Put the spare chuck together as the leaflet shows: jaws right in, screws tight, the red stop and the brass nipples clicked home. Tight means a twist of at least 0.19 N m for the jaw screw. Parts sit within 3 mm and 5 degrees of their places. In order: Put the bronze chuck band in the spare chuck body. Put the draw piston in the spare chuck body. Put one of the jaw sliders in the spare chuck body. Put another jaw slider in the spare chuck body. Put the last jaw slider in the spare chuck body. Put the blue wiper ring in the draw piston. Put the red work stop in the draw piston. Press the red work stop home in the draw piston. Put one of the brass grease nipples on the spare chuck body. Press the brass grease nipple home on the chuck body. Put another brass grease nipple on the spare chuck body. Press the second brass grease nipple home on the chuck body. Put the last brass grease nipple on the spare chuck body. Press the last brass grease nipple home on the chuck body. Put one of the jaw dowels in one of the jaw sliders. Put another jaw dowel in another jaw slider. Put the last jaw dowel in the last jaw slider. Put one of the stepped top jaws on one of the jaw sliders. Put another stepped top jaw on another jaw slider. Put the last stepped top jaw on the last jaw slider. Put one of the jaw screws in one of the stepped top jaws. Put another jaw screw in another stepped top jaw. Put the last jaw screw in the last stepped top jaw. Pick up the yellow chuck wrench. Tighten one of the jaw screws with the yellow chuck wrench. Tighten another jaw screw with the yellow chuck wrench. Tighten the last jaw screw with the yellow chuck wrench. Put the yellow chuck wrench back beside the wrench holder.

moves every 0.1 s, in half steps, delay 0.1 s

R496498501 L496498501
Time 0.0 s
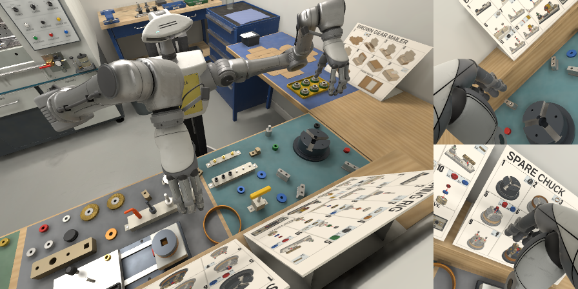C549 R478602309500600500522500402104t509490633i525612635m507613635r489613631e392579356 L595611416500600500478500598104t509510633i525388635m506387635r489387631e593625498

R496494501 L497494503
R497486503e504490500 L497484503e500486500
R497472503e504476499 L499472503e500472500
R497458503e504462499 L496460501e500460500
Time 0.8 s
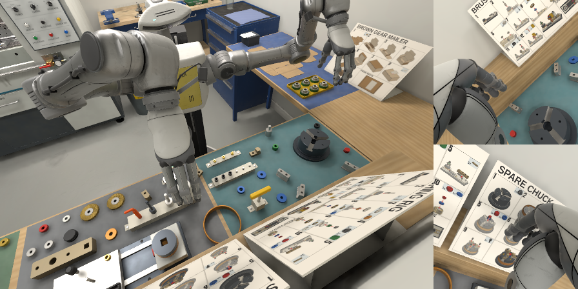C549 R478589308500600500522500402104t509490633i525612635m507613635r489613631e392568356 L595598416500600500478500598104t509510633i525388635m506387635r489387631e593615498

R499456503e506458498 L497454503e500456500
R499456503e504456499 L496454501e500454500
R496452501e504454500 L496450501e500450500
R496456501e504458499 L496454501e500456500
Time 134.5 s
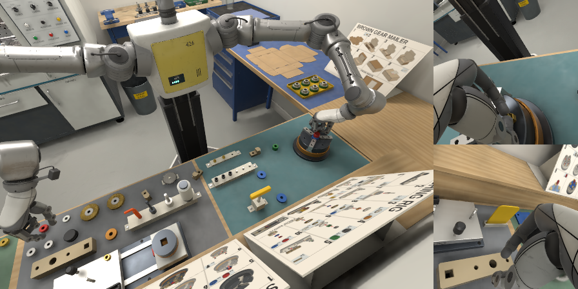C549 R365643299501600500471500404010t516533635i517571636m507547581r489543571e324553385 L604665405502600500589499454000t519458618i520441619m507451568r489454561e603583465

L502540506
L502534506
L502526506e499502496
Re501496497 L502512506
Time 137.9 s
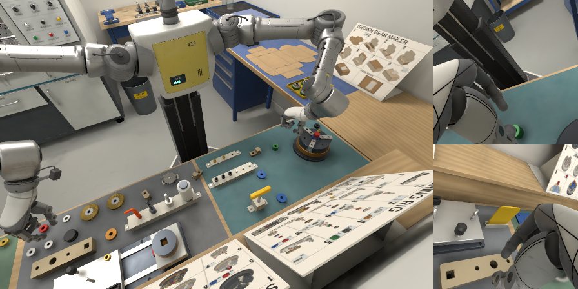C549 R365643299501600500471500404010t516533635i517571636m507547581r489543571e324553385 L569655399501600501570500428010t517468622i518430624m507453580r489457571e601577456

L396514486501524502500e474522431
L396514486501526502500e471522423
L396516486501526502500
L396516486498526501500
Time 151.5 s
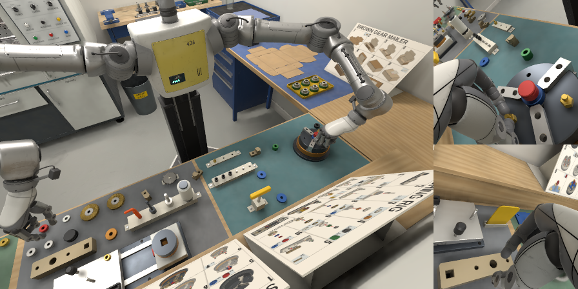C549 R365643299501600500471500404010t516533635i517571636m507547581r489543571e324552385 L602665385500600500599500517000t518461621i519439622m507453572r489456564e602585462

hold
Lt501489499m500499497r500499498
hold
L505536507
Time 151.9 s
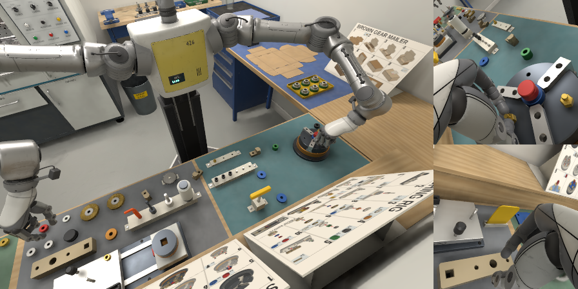C549 R365643299501600500471500404010t516533635i517571636m507547581r489543571e324553384 L602665385501600500599499517000t518462620i519439621m507452568r489454561e602585461

L505530507
L505518507
L502504506
L502494506t501491499i501507499r500499500
L502488506t501493498i501505499m500500501r500500501
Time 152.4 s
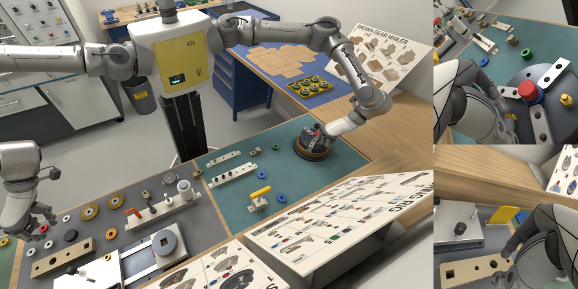C549 R365643299501600500471500404010t516533635i517571636m507547581r489543571e324553385 L603665385500600500599500517000t518461622i519439622m507452568r489454560e602584462

L501486504t501494498m500500503r500501502
L500486504t500495498i501507497r500501503
L500488504t500496499i501508496
Lt500498499i501504498
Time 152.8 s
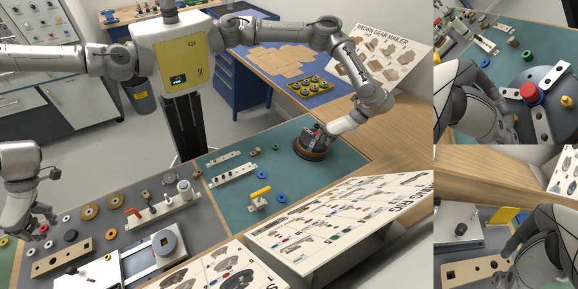C549 R366642299501600500471500404010t516533635i517571636m507547581r489543571e324553385 L603663386500600500599500517000t519457622i519440623m507452570r489455562e603583463

Lt500496499i501504499
Lt500496498i501505498r500500499
Lt500495498i501506497m500500499
Lt500494498i501507497r500499498
L499498503t500494498m500500498
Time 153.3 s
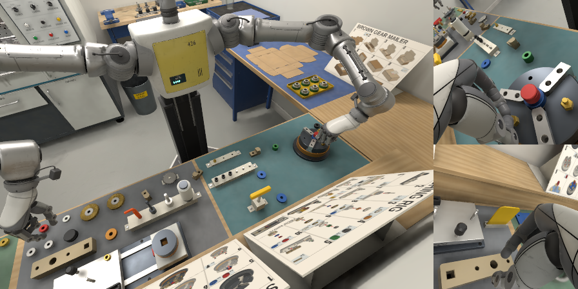C549 R366642299501600500471500404010t516533635i517571636m507547581r489543571e324552385 L603662386500600500599500517000t519456622i520441623m507452570r489455562e603583463

Lt500494498
L501502502t500493497i501508496r500500499
L501510504t500493497
L501516504
L501528504
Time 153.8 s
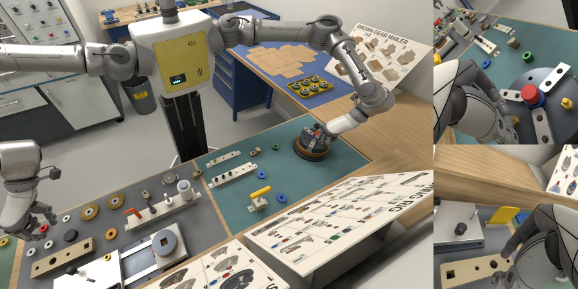C549 R365642299501600500471500404010t516533635i517571636m507547581r489543571e324552385 L603662386500600500599500517000t518457622i519442623m507452569r489454561e603583463

L501540504
L501548504t501491498i501507498m500499499
L504552505
L504546505
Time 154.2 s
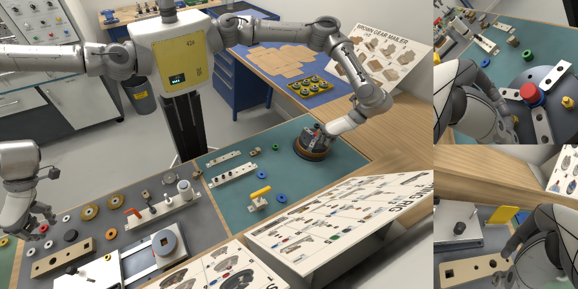C549 R365643299501600500471500404010t516533635i517571636m507547581r489543571e324553385 L602664385501600500599500517000t518459621i520443621m507452568r489454561e602585462

L505546502
L504544500
L504544500
L504544505e499514496
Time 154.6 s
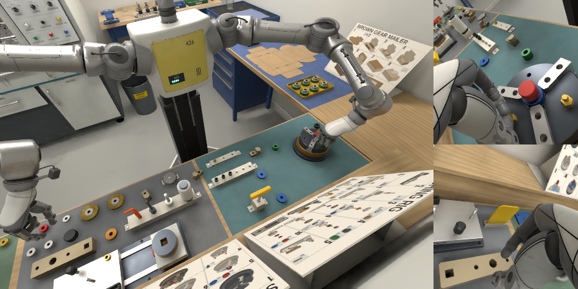C549 R365643299501600500471500404010t516533635i517571636m507547581r489543571e324553384 L602665385501600500599499517000t518458620i520442620m507451568r489454561e602586461

L504544509e499508498
L502544512e500512500
L502544512
L502544510
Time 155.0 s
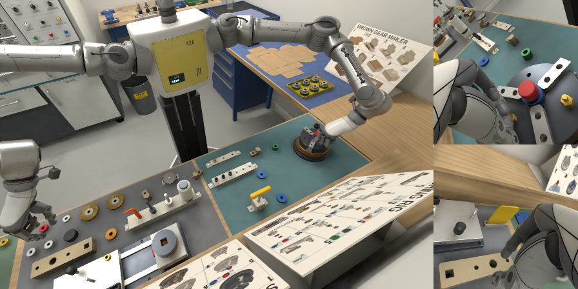C549 R365643299501600500471500404010t516533635i517571636m507547581r489543571e324553384 L602665385501600500599499517000t518459620i520442620m507451568r489454561e602584461

L503544507
L504540505
L502534506
L502522506
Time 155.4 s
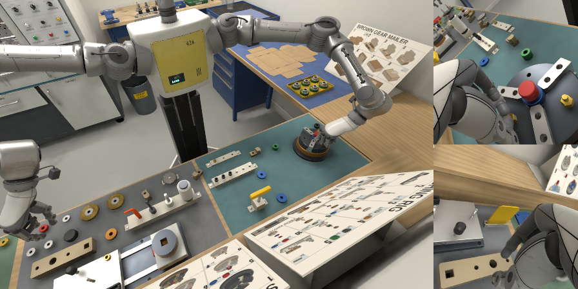C549 R365643299501600500471500404010t516533635i517571636m507547581r489543571e324553384 L602665385501600500599499517000t518458620i520442620m507451568r489454561e602585461

L502508506
L502498506
L502492506
L500490506
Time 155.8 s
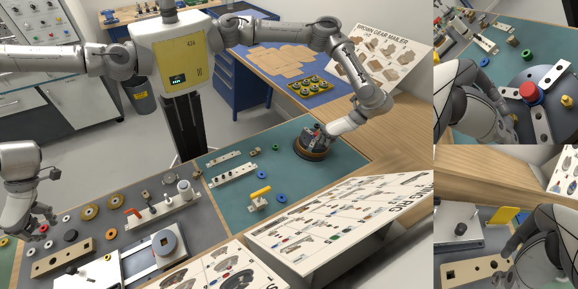C549 R366643299501600500471500404010t516533635i517571636m507547581r489543571e324553385 L603664385500600501599499517000t518458621i519441622m507451568r489454561e602584462

L500490504
L500494504t500494497
Lt501493497i502508496
hold
hold
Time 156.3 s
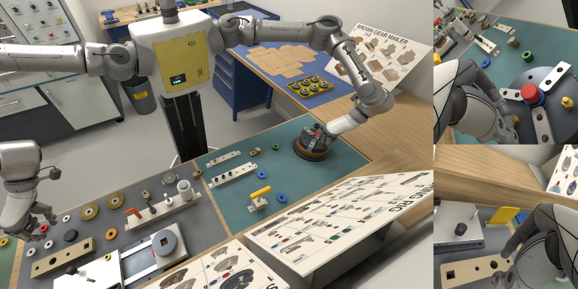C549 R366642299501600500471500404010t516533635i517571636m507547581r489543571e324552385 L603663386500600500599500517000t518456623i520442624m507451568r489454561e603583463

L500500504t500496498i500504498
L500504504t500500499i499500500
Lt500501500
Lt500501500i500499500
Lt500501500i500498500
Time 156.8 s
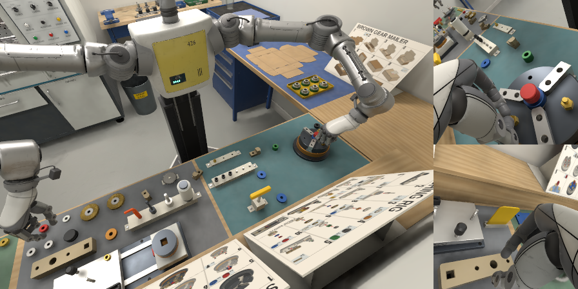C549 R365642299501600500471500404010t516533635i517571636m507547581r489543571e324552385 L603663386500600500599500517000t518457623i519441624m507451568r489454561e603583463

L501502504t500502500i500498500
L501496504t499506500i499494500m500500501r500500501
L501488502t499509500i499490500m500501505r500502505
L499482503m499501506r500503507
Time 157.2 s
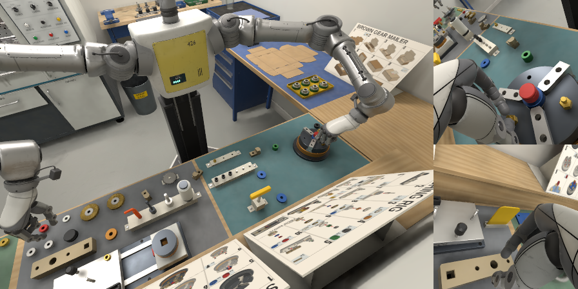C549 R366642299501600500471500404010t516533635i517571636m507547581r489543571e324552385 L603663386500600500599500517002t518462623i519436624m507451568r489454561e603583463

L496478501t500501500i500499500m499500506r500502507
L481476501500504500500t500501500i499500500m500500506r500500505
L460478500500508500500t500502500i500499500m500501505r500500503e499486498
L429486499500514500500m500501504r500500502e499486496
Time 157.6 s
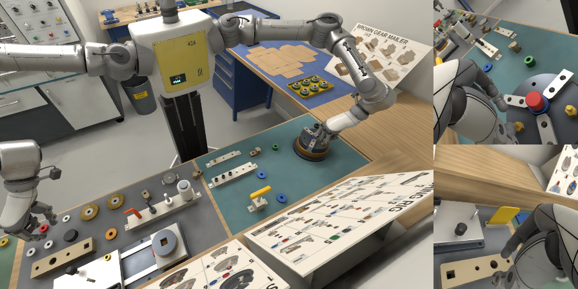C549 R366642299501600500471500404010t516533635i517571636m507547581r489543571e324552385 L600658386500600500599500515008t517466623i518431624m507452577r489456570e603581464

L408492499500518500500e498488490
L392496498500520500500
L389500500501520502500m500500501
L389502500499520503500
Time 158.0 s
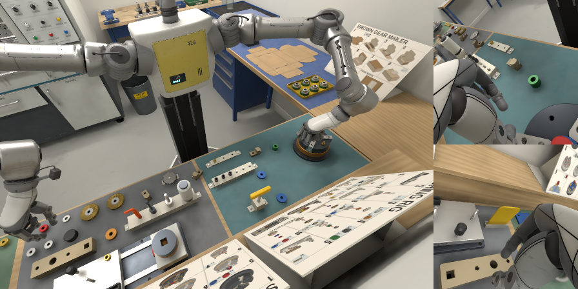C549 R365642299501600500471500404010t516533635i517571636m507547581r489543571e324552385 L581657385501600501600499503010t517468623i518430624m507453579r489457571e603578464

L390504497499522503500e492506467
L390506497501522502500e488502457
L390506497501520502500
L390508499498520501500
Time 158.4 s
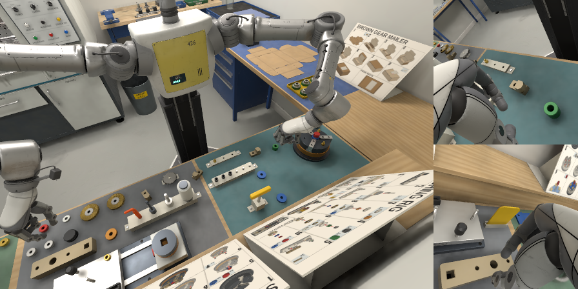C549 R366642299501600500471500404010t516533635i517571636m507547581r489543571e324552385 L558658384501600501599499487010t517468623i518430624m507453580r489457571e601579458

L391510501498520501500
L389510500501520502500e478514436
L389510500501520502500e472516432
L390512499501522502500e468516429
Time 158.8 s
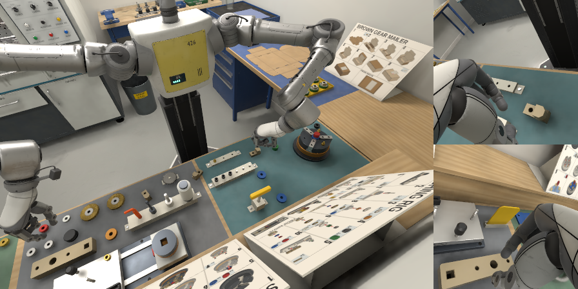C549 R365643299501600500471500404010t516533635i517571636m507547581r489543571e324552385 L538660384501600500597499475011t517468623i518430624m507453580r489457571e598581447

L392514498499522503500e464518428
L392516498498520501500
L390516499498520501500
L391518501501520502500
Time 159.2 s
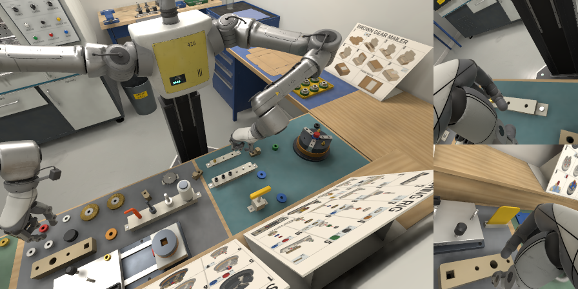C549 R365643299501600500471500404010t516533635i517571636m507547581r489543571e324553385 L513664382501600500591499459011t517468623i518430624m507453580r489457571e590584432

L393522500501520502500
L404526500498520501500e434526429
L415528500498518501500
L441526501498512501500
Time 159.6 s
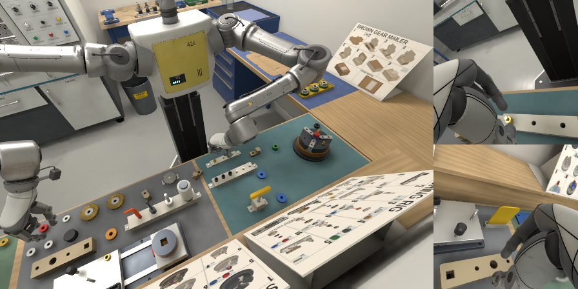C549 R365643299501600500471500404010t516533635i517571636m507547581r489543571e324553385 L492669382501600501584499446011t517468623i518430624m507453580r489457571e578590417

L469522503499508503500
L491512504
hold
hold
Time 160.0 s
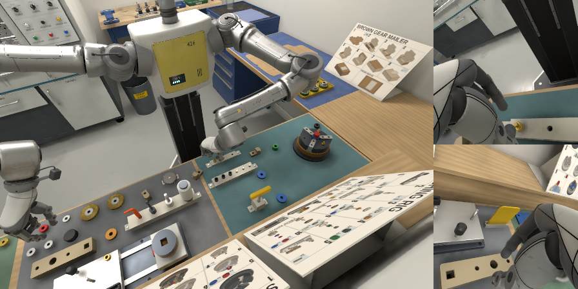C549 R366643299501600500471500404010t516533635i517571636m507547581r489543571e324552385 L485673382500600501581500442011t517468623i518430624m507453580r489457571e571594411

hold
hold
hold
hold
hold
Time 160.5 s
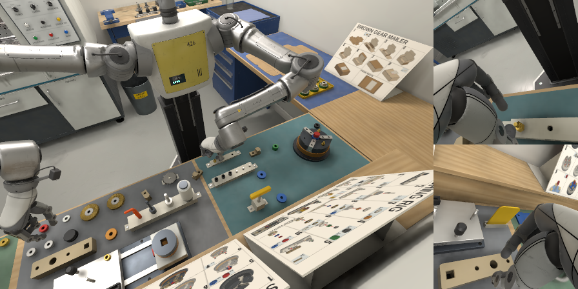C549 R365643299501600500471500404010t516533635i517571636m507547581r489543571e324552385 L485673382500600500581500442011t517468623i518430624m507453580r489457571e571595411

hold
L501508502
L501518502
L501530502
L503534503
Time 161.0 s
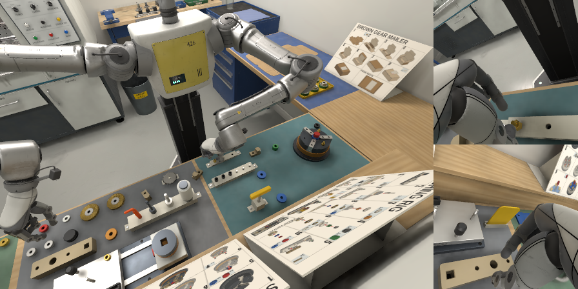C549 R365643299501600500471500404010t516533635i517571636m507547581r489543571e324552385 L485675382500600500581500442011t517468623i518430624m507453580r489457571e571596411

L503532503
L501524504
L501514502
hold
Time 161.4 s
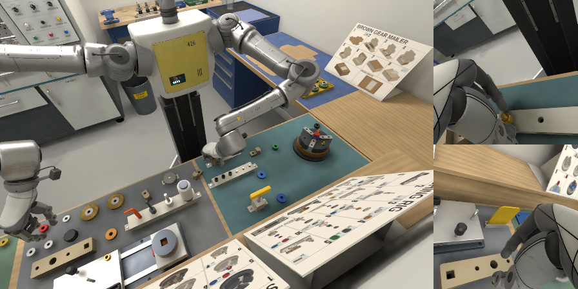C549 R366643299501600500471500404010t516533635i517571636m507547581r489543571e324552385 L486682382500600501581500442010t517468622i518430624m507453580r489457571e570600411

hold
Li499501500
Lt500498500
Lt501495500i500505500
hold
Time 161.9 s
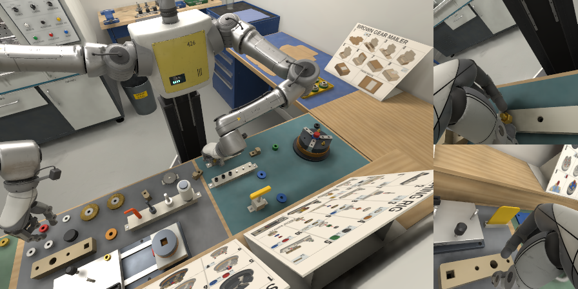C549 R365643299501600500471500404010t516533635i517571636m507547581r489543571e324553385 L486682382500600500581500442009t517467622i518430623m507453580r489457571e570601411

Lt501495500
Lt501495500i500501500
Lt500498499i500502499
Lt500496498i501505498m500500497r500500497
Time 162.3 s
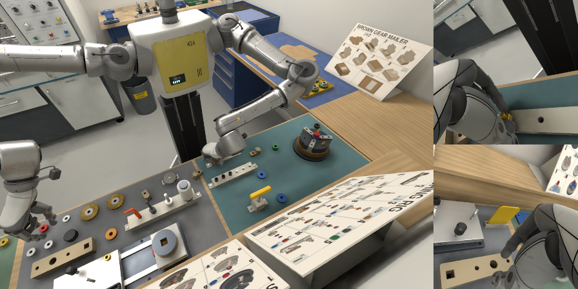C549 R365643299501600500471500404010t516533635i517571636m507547581r489543571e324553385 L485682382500600500581500442004t518462623i518431624m507453580r489457571e570601411

Lt500497498
Lt500497499m500500496r500500497
Lm500500497r500500497
L500498504m500500497r500500497
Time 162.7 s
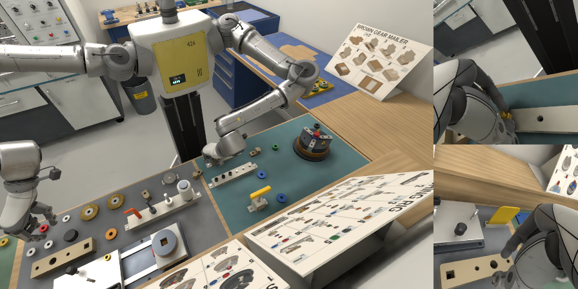C549 R365643299501600500471500404010t516533635i517571636m507547581r489543571e324553385 L486682381500600500581500442001t518461621i519434622m507453576r489457568e570601411

L500494504m500500497r500500497
L501488504t500497499m500500497r500499497e498484494
L501480502m500500497e500480496
L501474502500498500500m500499497r500499498e501484497
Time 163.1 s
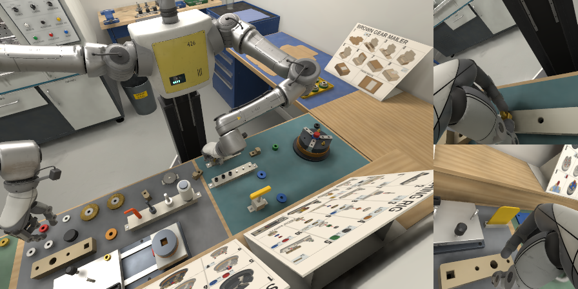C549 R366643299501600500471500404010t516533635i517571636m507547581r489543571e324552385 L486681382500600500581500442002t518461621i519434623m507453572r489456563e570600411

L503470503500490500500r500499499
L510466503500482500500
L524460506500474500500
L538456509500466500500
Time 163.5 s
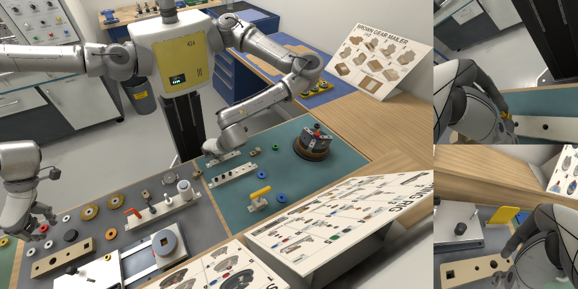C549 R365643299501600500471500404010t516533635i517571636m507547581r489543571e324552385 L487674382500600500586500449002t518461621i519434623m507452570r489455562e573595413

L551458510500462500500
L558466512500460500500
L563472513500460500500
L565478514500460500500e549468567
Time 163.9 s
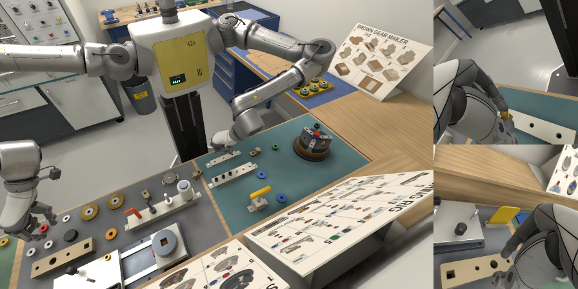C549 R366643299501600500471500404010t516533635i517571636m507547581r489543571e324552385 L497667383501600500597500474002t518461621i519434623m507452570r489455562e584589423

L565480514500460500500
L565482514500462500500
L567486513500462500500
L567488513498460501500
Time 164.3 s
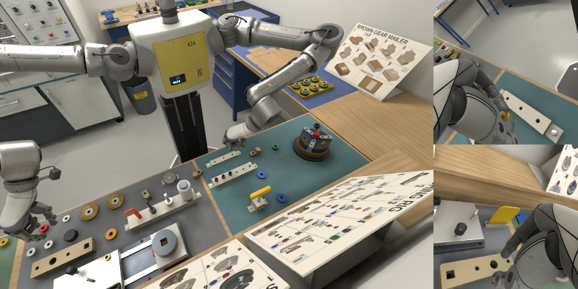C549 R365643299501600500471500404010t516533635i517571636m507547581r489543571e324553385 L511663386501600501600499502002t518461621i519434623m507452570r489455562e594582438

L567488513498460501500
L567490513500460500500
L567492513500460500500e519480568
L567492513500460500500
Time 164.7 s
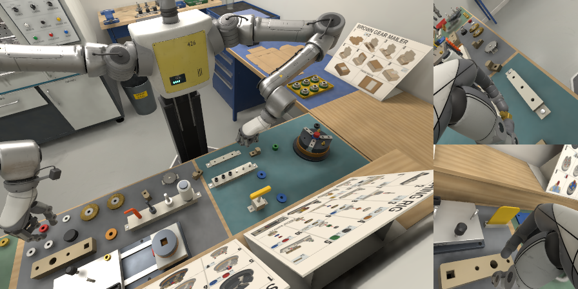C549 R365643299501600500471500404010t516533635i517571636m507547581r489543571e324553385 L524661388500600501595500531002t518461621i519434623m507452570r489455562e600579454

L567492513499462498500
L567494513499462498500
L568496515500460500500
L569496512500460500500
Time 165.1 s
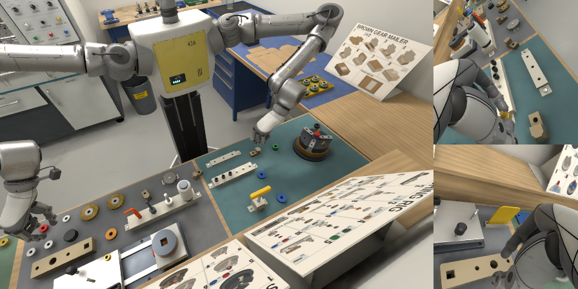C549 R365643299501600500471500404010t516533635i517571636m507547581r489543571e324552385 L538659390500600501583499556002t518461621i519434623m507452570r489455562e603575469

L569498512500460500500
L567496513499460498500
L568498515499460498500
L567498513497460499500
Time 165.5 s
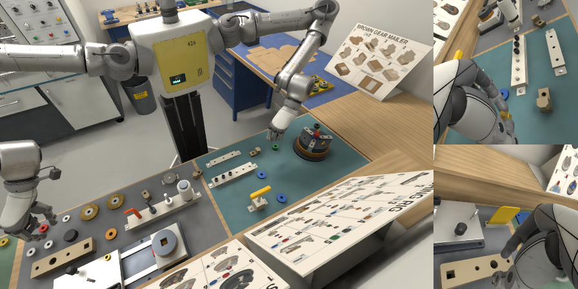C549 R366643299501600500471500404010t516533635i517571636m507547581r489543571e324553385 L550659392500600501566499575002t518461621i519434623m507452570r489455562e604574482

L567500513498460501500
L569500512500460500500
L569502512499462498500
L567502513499462498500
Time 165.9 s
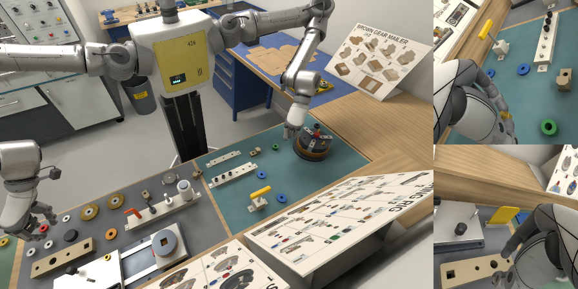C549 R366642299501600500471500404010t516533635i517571636m507547581r489543571e324553385 L566659394500600501539499592002t518461621i519434623m507452570r489455562e604574493

L567502513499460498500
L567502513499460498500
L563506513499462498500
L556506511498466501500
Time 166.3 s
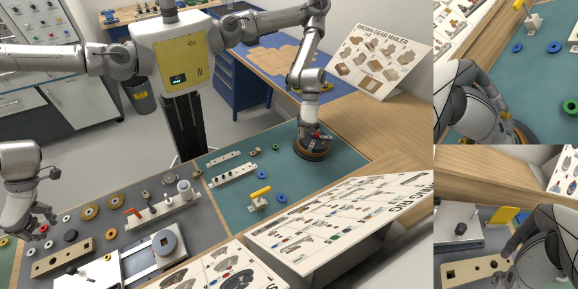C549 R366642299501600500471500404010t516533635i517571636m507547581r489543571e324553385 L580660396500600501512499599002t518461621i519434623m507452570r489455562e603575500

L540508508500476500500
L526506505499484498500
L510504505499492498500
hold
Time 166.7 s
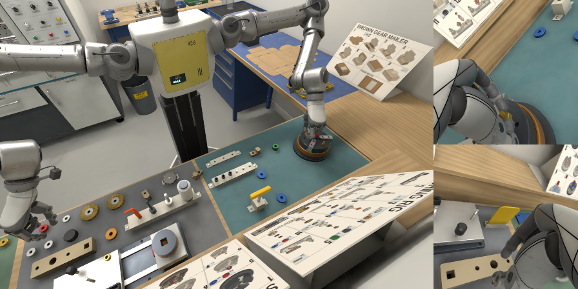C549 R366642299501600500471500404010t516533635i517571636m507547581r489543571e324553385 L588661398500600501496499600002t518461621i519434623m507452570r489455562e602576503

L499498503
hold
hold
L499504503498500501500
L497508503496500501500
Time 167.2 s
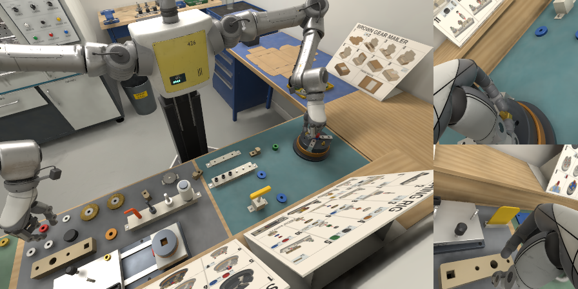C549 R366642299501600500471500404010t516533635i517571636m507547581r489543571e324553385 L588661398500600500495500600002t518461621i519434623m507452570r489455562e602576503

L498512505494500500500
L498510505
L500506504496500501500
hold
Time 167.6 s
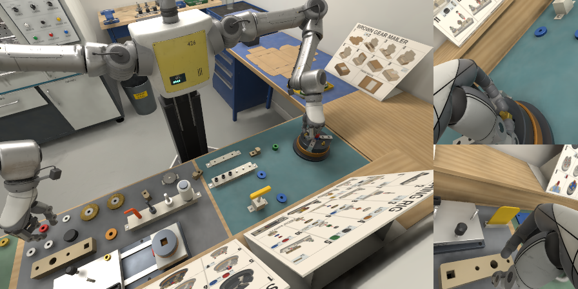C549 R366642299501600500471500404010t516533635i517571636m507547581r489543571e324553385 L587664398500600497495503600002t518461621i519434623m507452570r489455562e602578504

L501500502
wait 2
L499500503
L500502504497500499500
L500504504
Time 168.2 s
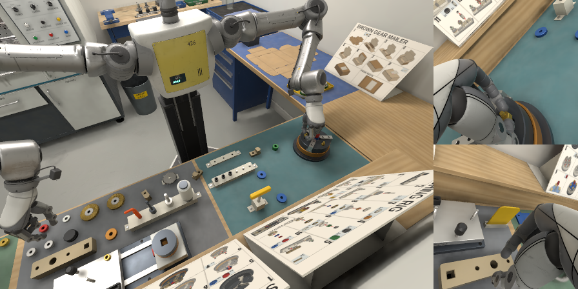C549 R366643299501600500471500404010t516533635i517571636m507547581r489543571e324553385 L587664398499600497495503600002t518461621i519434623m507452570r489455562e602579505

L501506504497500499500
L500506500
L501508502
L499506503e501500491
